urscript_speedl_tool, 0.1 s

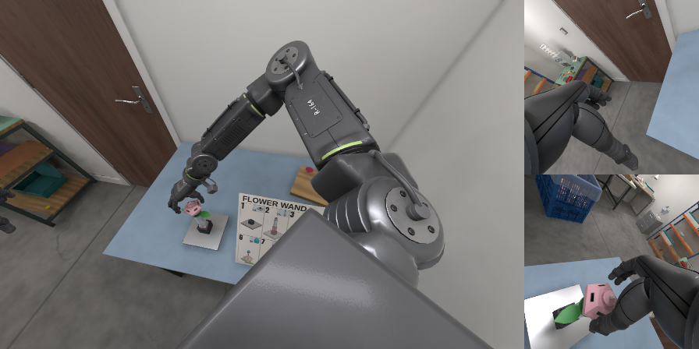R -237 518 281, 1 100 1, -91 1 -41, 64, tips 13 0 104, 20 77 106, 5 77 105, -8 33 55, -18 33 50. L -504 317 159, 0 100 0, 70 0 -71, 81, tips 13 10 103, 18 -89 104, 3 -90 105, -11 -90 102, -24 -88 86. Base. Head -44 51. Camera 742, 0 78 62, 100 0 0

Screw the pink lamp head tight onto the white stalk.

speedl(in_tool([0.003, -0.004, -0.002, 0.06, 0.01, -0.52]), a=5) # right
rq_move(52) # right
set_thumb([0.000, 0.000, 0.000]) # right
set_index([0.000, 0.000, 0.000]) # right
set_middle([0.000, 0.000, 0.000]) # right
set_ring([0.000, 0.000, 0.000]) # right
set_little([0.000, 0.000, 0.000]) # right
speedl(in_tool([0.010, 0.003, -0.003, 0.00, 0.00, 0.00]), a=5) # left
rq_move(0) # left
set_thumb([0.000, 0.000, 0.000]) # left
set_index([0.000, 0.000, 0.000]) # left
set_middle([0.000, 0.000, 0.000]) # left
set_ring([0.000, 0.000, 0.000]) # left
set_little([0.000, 0.000, 0.000]) # left
set_base([0.000, 0.000, 0.00])
set_head([0.00, 0.00])
